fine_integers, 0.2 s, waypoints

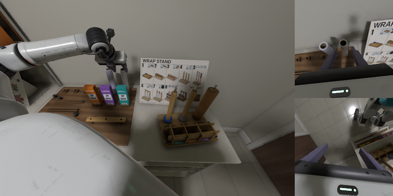R 340 -390 311, 0 0 -100, 0 100 0, 128. L 490 476 230, 54 35 -77, 54 -84 0, 59. Base. Head 34 45. Camera 137 45 526, 59 39 -71, 56 -83 0
34006,-39005,31141,2,-31416,-10,12800,49018,47623,23049,-26719,-7855,-9747,5918,0,0,0,5927,7861

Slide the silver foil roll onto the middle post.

34010,-39010,31139,2,-31415,-9,12800,49847,48181,21849,-26715,-7851,-9743,5518,27,9,7,5923,7861
